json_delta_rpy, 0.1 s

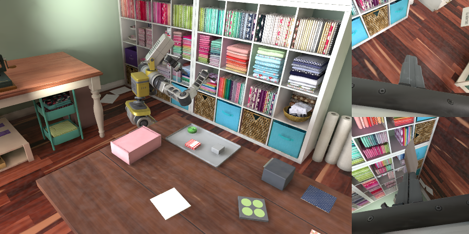R 424 -233 203, 51 73 -46, -26 -37 -89, 0. L 413 62 151, 65 -45 -61, -56 -83 0, 0. Base. Camera -712 -1934 962, 40 78 -49, 89 -45 2

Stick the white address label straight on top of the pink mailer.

{"base": {"forward": -28.2, "left": -0.6, "turn_left": 3.1}}
